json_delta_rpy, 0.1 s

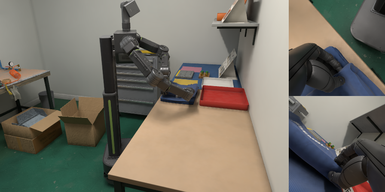R 531 -141 862, 22 60 -77, 26 72 64, 6, tips 14 33 103, 17 52 105, 4 51 105, -11 49 103, -24 48 92. L 343 -65 863, 22 61 -76, 26 72 65, 4, tips 12 -32 104, 18 -49 105, 3 -49 105, -11 -46 103, -24 -46 92. Base. Camera 139 -1720 1496, 2 93 -37, 100 -3 -2

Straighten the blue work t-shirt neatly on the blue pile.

{"right": {"position": {"x": 0.2, "y": -2.4, "z": -0.4}, "grip": 0.00}, "left": {"position": {"x": -0.3, "y": -3.6, "z": -0.6}, "grip": 0.00}}
